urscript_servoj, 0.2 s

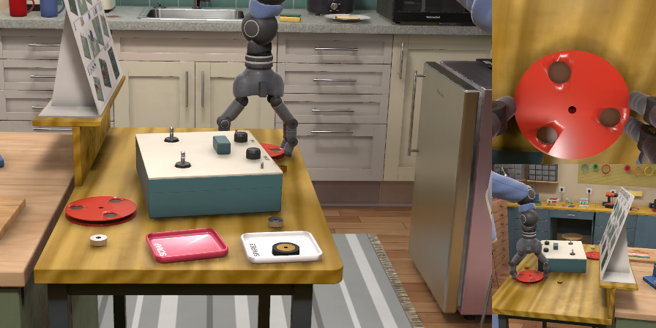R joints 126 45 -127 121 -69 16 -42, 651 -275 25, 0 0 -100, -92 -39 0, 117, tips 0 -74 176, 15 66 178, -15 66 178. Torso joints 550. Base. Camera 354 1443 512, 18 -94 -29, -98 -19 2
servoj([2.1966, 0.7863, -2.2177, 2.1178, -1.2042, 0.2732, -0.7308])
rq_move(59)
set_thumb([0.000, -0.074, 0.176])
set_index([0.015, 0.066, 0.178])
set_middle([-0.015, 0.066, 0.178])
set_torso([0.550])
set_base([0.000, 0.000, 0.0000])

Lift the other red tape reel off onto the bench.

servoj([2.2004, 0.7825, -2.2313, 2.1212, -1.1902, 0.2683, -0.7263])
rq_move(84)
set_thumb([0.000, -0.061, 0.178])
set_index([0.015, 0.057, 0.179])
set_middle([-0.015, 0.057, 0.179])
set_base([0.000, 0.000, 0.0007])
